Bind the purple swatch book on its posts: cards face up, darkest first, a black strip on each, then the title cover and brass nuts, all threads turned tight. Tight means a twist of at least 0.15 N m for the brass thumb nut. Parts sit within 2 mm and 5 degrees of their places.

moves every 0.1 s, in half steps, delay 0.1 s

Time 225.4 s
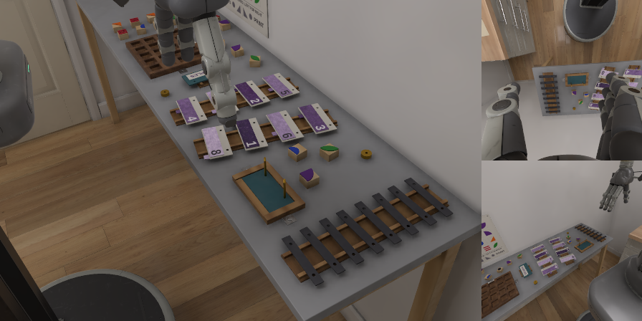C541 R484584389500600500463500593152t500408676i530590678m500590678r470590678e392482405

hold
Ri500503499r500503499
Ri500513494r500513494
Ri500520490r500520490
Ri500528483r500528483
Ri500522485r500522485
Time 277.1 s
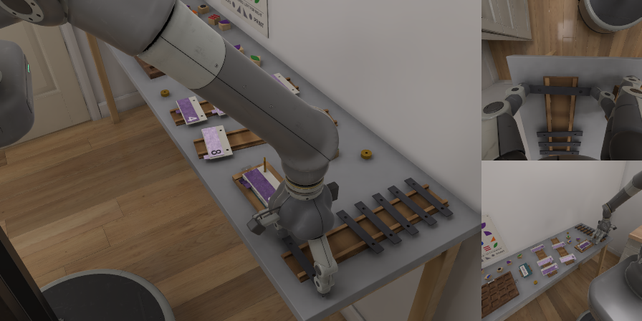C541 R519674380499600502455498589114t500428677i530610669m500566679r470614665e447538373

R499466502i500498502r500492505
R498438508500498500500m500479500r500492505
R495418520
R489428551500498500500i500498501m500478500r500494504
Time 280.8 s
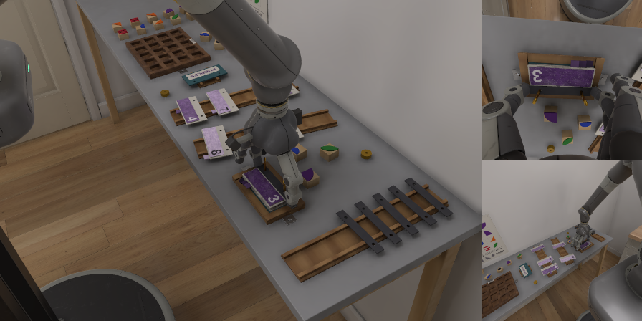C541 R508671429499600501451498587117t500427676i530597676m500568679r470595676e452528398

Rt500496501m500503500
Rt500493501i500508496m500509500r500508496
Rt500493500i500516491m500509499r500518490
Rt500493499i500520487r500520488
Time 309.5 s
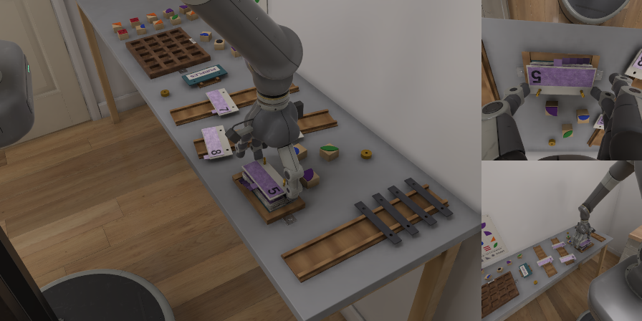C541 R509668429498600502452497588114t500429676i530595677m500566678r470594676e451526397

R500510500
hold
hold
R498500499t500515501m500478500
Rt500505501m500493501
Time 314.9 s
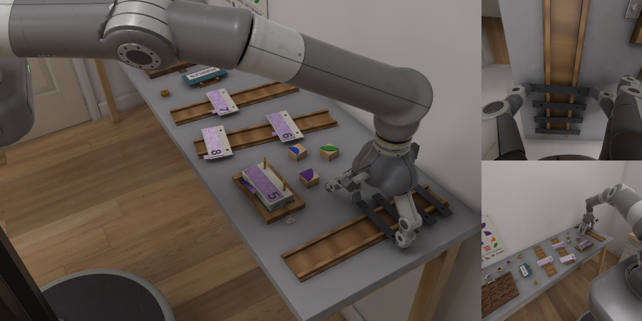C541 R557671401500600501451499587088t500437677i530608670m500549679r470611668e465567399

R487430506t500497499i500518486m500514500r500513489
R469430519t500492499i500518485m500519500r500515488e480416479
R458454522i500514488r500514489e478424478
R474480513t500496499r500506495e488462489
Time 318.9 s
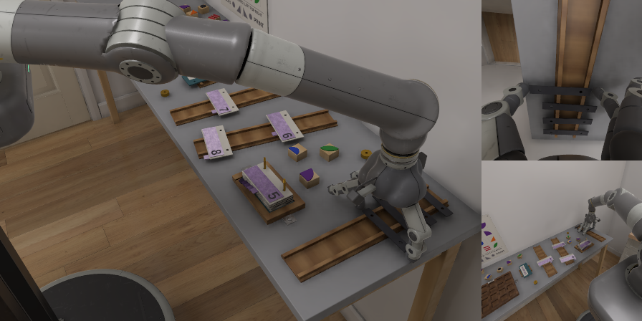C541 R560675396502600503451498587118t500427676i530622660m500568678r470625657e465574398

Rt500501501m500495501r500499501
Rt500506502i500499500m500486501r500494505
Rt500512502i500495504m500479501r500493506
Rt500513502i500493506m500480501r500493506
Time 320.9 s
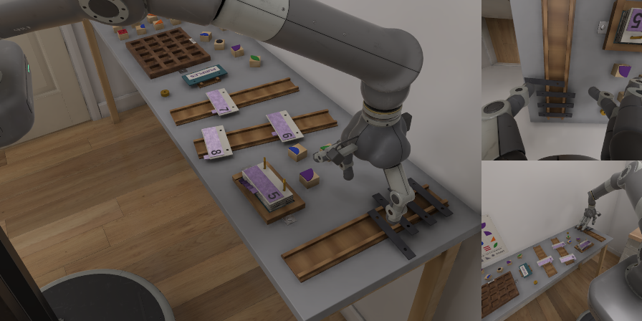C541 R552657401502600503457498590094t500440676i530620661m500558678r470625657e460549394

R508506498501532503500t500505500m500488495
R506506497501532503500t500504500m500488491
R508506498500532500500t500505500m500487485
R508506498500532500500t500510494m500488487
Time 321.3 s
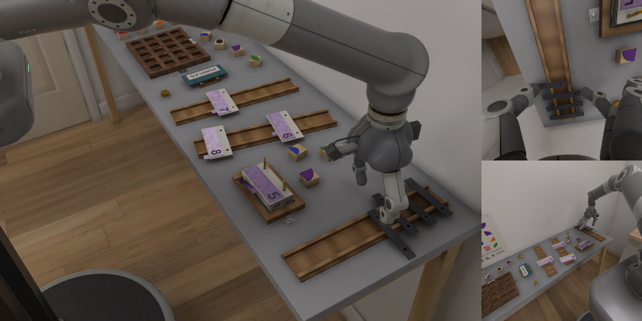C541 R554659400501600503480497598072t500446676i530620661m500542671r470625657e462552396

R506508497499532502500t500511489m500489491
R506508497501532503500t500512485m500490496
R508506498501530503500t500512486m500494499
R507506495500530500500t500509491m500495500
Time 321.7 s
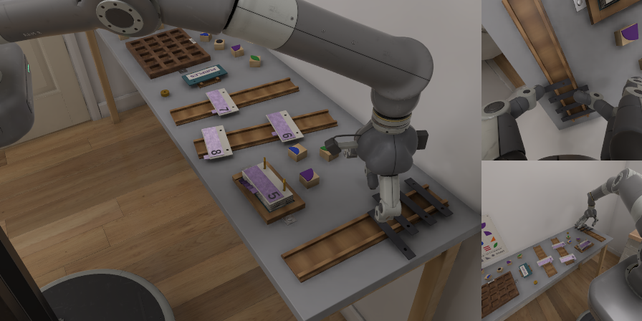C541 R556660400500600503505497600044t500460665i530620661m500528660r470625657e463556398

R506508497502532501500t500507496m500495500
R508506498502532501500t500505499
R508508498501532503500t500504500
R505508498501532503500t500504501
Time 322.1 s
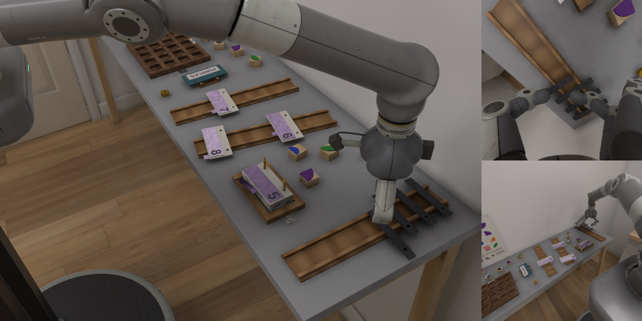C541 R558662399500600504532496595029t500470657i530620661m500523660r470625657e464560400

R504510498500530500500t500504501
R505508496500530500500t500504499i500503497m500496498r500496504
R504510498502532501500t500501500i500505495m500499500r500500501
R505510498502532501500t500501499i500504496m500497499r500498502
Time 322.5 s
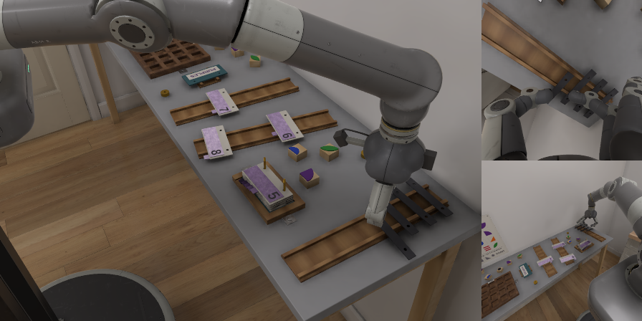C541 R558664398500600504551496586024t500473657i530619662m500521659r470624658e465564401

R505508498502530501500t500502501i500508493m500502501r500501499
R503508499502530501500r500502498
R500512500502532501500i500505496
R501512498502532501500i500502498
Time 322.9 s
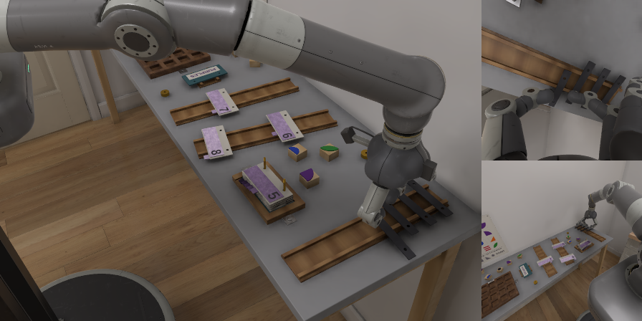C541 R559666398500600506571496571023t500475658i530624657m500522660r470622659e466566401

R501510498502530501500
R500510500501526498500
R500512500501520498500
R500506500500512500500
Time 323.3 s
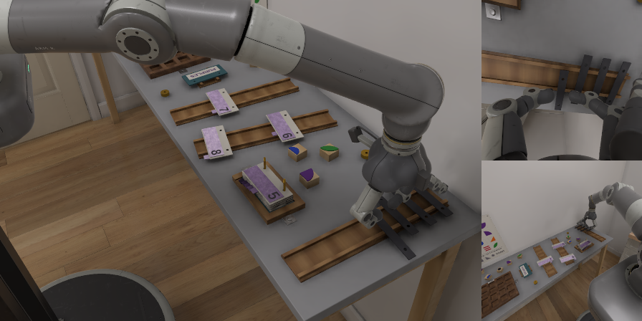C541 R559669398501600507584495554023t500475658i530625657m500522660r470622659e466567401

R500502500
hold
hold
R501512503
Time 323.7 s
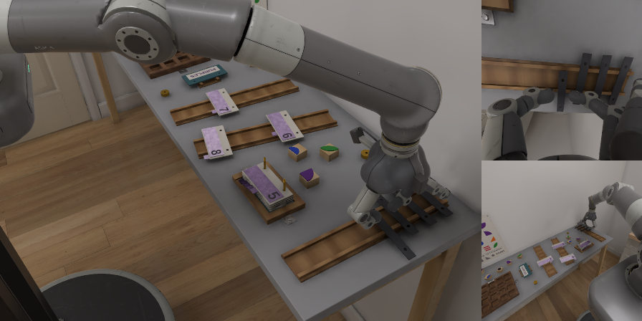C541 R559669398501600507586495551023t500475658i530625657m500522660r470623659e466567401

R502524505500502500500
R502526505
R501522503
R500518500
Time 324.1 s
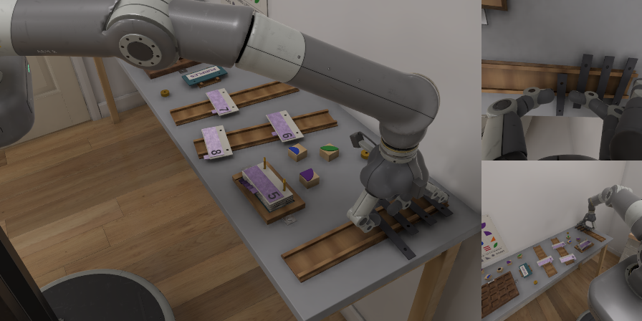C541 R560674399501600507587496550023t500475658i530625657m500522660r470623659e466571402

R500514500
hold
hold
hold
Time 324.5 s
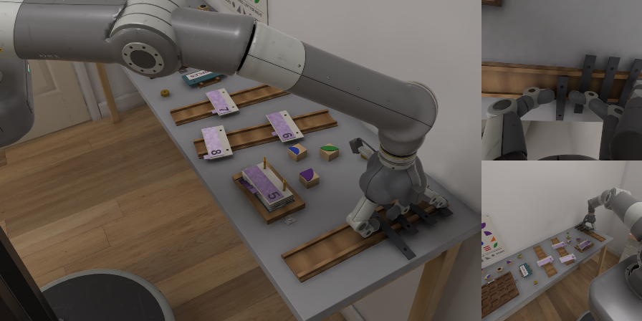C541 R560676399501600507587496550023t500475658i530625657m500522660r470623659e466573402

hold
R500502500
R498502499
R498502499
hold
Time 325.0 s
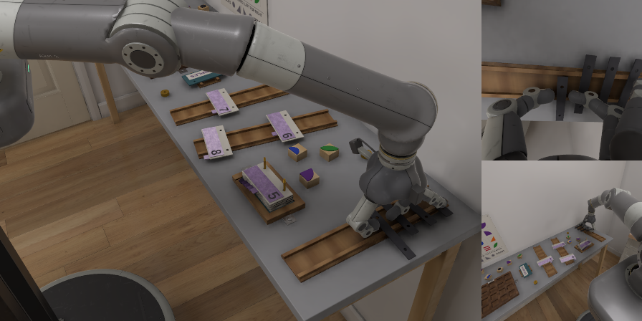C541 R559676399501600507587495550023t500475658i530625657m500522660r470623659e466573402

hold
Rt500505500m500495500r500502498
hold
Rt500505500m500495500
Rt500504500m500495500
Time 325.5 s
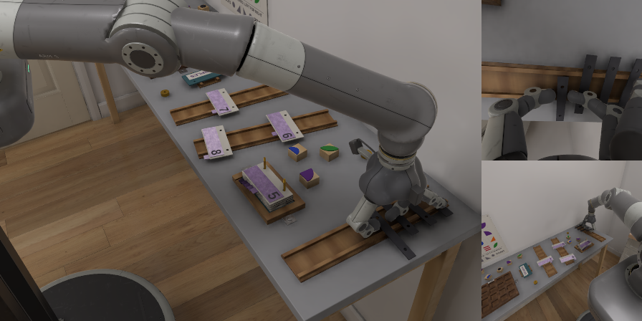C541 R560676399501600507587495550016t500479658i530625657m500518660r470622660e466573402

Rt500503500m500495500
Rt500503499m500495500
Rt500500499m500499499
Rt500501498i500497503m500496498r500501499
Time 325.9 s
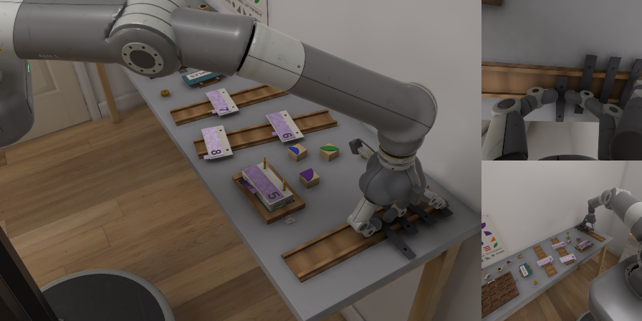C541 R560676399501600507587495550010t500481659i530625657m500515661r470622660e466573402

Rt500503497i500493506m500494496r500497503
Rt500503498i500493506r500493506
Rt500504498i500492506m500494497r500491507
Ri500492506r500492506
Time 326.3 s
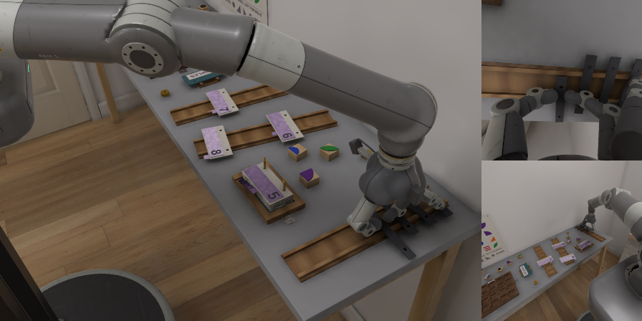C541 R559676399501600507587495550010t500481658i530619662m500515660r470617664e466573402

R500496500i500492506r500494505
R500488500i500492505r500495503
R500480500i500492505
R500480500i500492505
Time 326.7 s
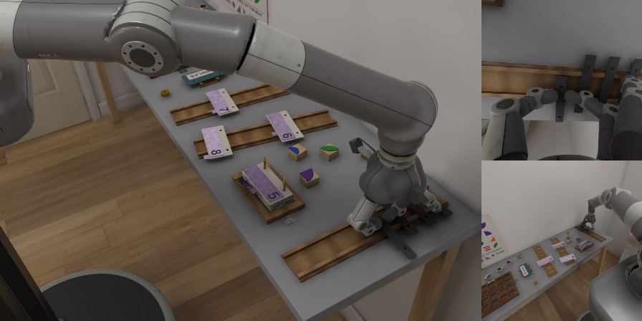C541 R560675399501600507587495550010t500481658i530609669m500515660r470607671e466571402

R500478500i500492505
R500472500i500492504
R497456501
R494436503e491446488
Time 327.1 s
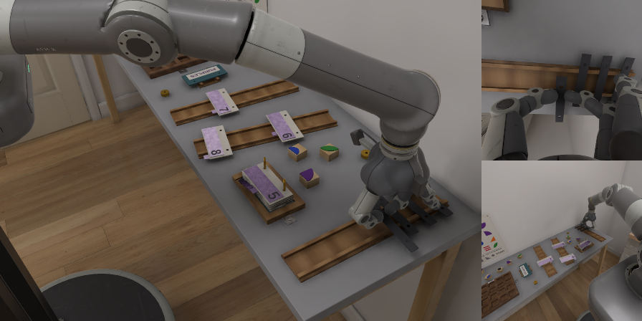C541 R560669399501600507587495550010t500481658i530599674m500515660r470602674e465565401

R481432510i500496501
R461454519498500499500
R446474527
R436484532498502499500
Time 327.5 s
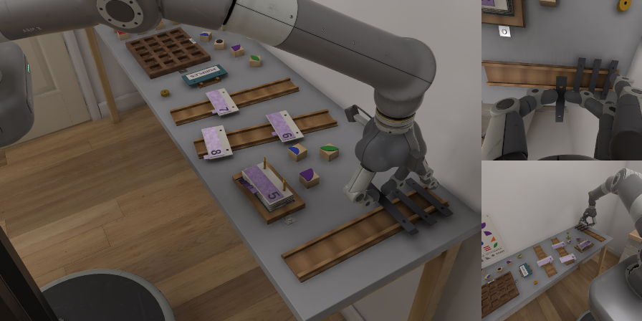C541 R554657402503600506587495550010t500481658i530595676m500515660r470602674e461546398

R424492537498502499500
R414498543497500501500
R410500545497500501500
R408500549498500499500
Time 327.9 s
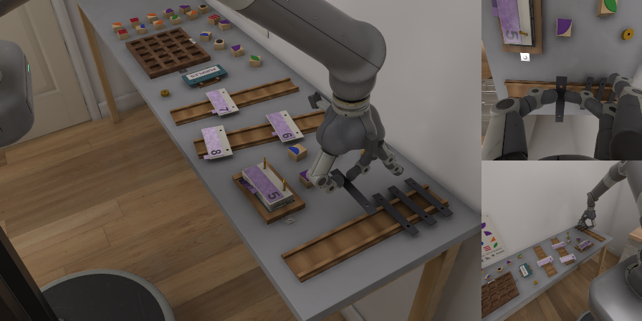C541 R534656412504600503587495549010t500481658i530594676m500515660r470602674e453528400

R404500547498502499500
R404500547496502500500
R406500548
R409502547497500501500
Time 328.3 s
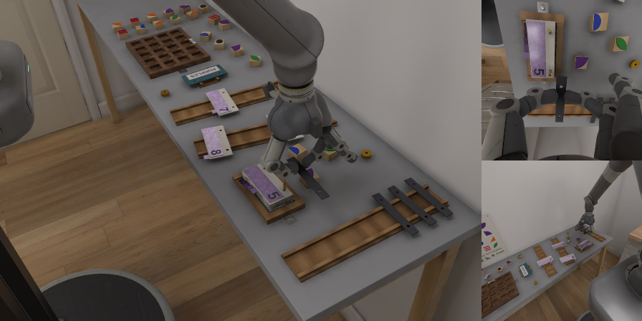C541 R516656421506600501587494548010t500481658i530594676m500515660r470602674e445514407

R416504542497500501500
R431510532497500501500
R459518520
R483522509
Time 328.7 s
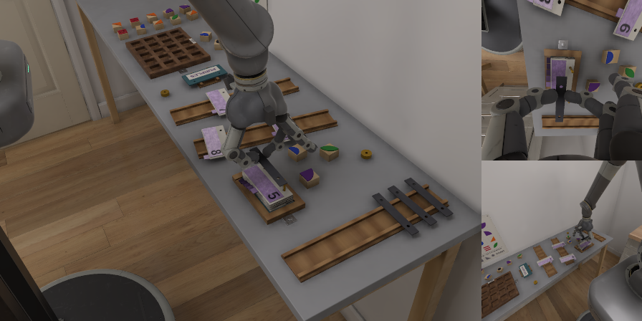C541 R499658430507600499587495548010t500481658i530594676m500515660r470602674e441508414

R496522502
R500516500
R500506500
hold
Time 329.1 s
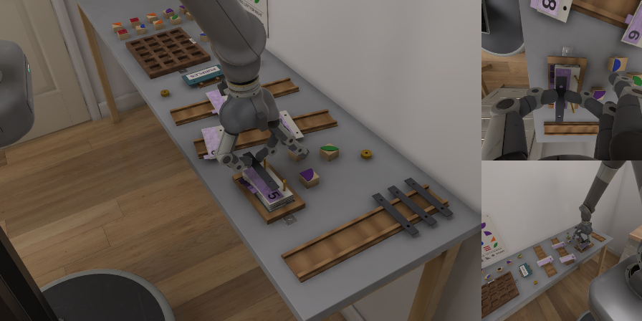C541 R499661430506600499587495548010t500481658i530594676m500515660r470602674e442510414

hold
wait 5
R511504509497502498500
R523506516493502496500
R528506520493500496500
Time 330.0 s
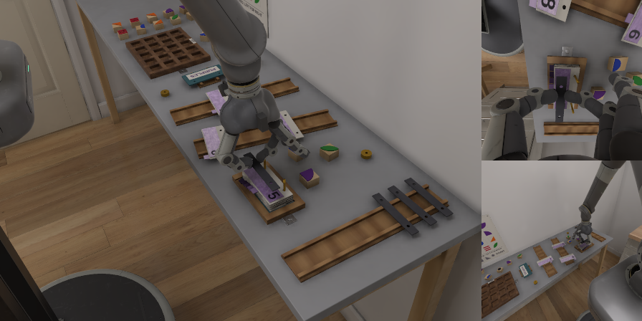C541 R500662431507600498588495548010t500481658i530594676m500515660r470602674e444511418

R527506518493500496500
R519504511495500497500
R512502507497500498500
R505504503
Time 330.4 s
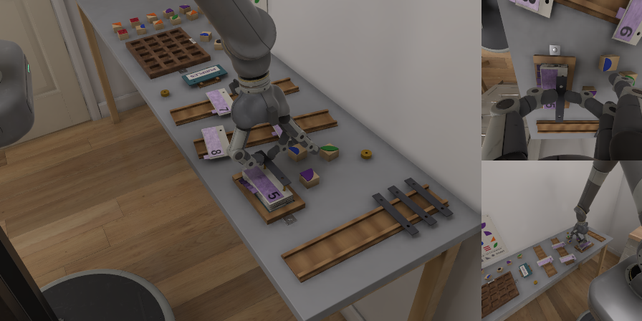C541 R506663435509599493588495548010t500481658i530594676m500515660r470602674e446513423

R502504501
R500506500
R500506500
R500504500
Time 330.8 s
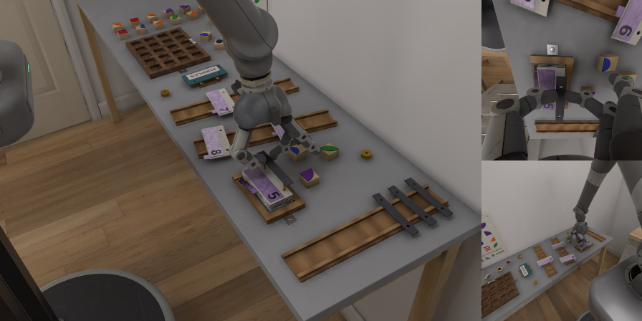C541 R506664435509599493588496548010t500481658i530594676m500515660r470602674e446514423

R500504500
hold
hold
Rm500493496r500506496
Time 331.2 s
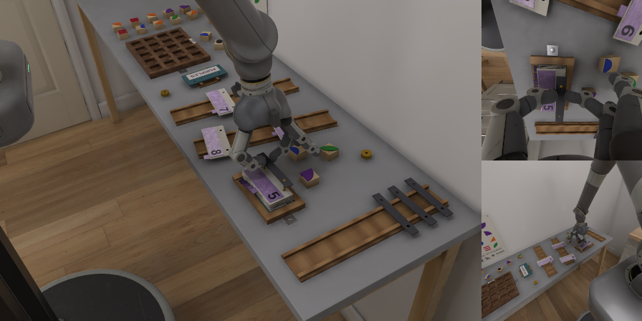C541 R506665435509599493588496548010t500481658i530594676m500515660r470602674e447514424

hold
hold
R501504503
R501508503
